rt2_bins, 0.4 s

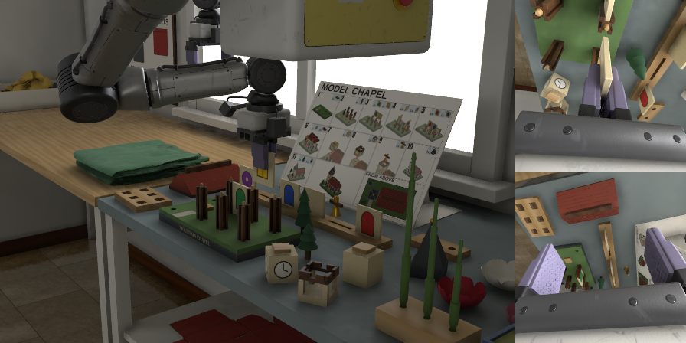R 640 -200 309, 0 0 -100, 0 -100 0, 94. L 209 -39 160, 0 0 -100, 0 -100 0, 5. Base. Camera -730 705 459, 76 -59 -26, -61 -79 1

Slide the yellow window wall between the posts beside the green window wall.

0 128 128 128 128 128 128 0 128 128 113 128 128 128 254 128 128 128
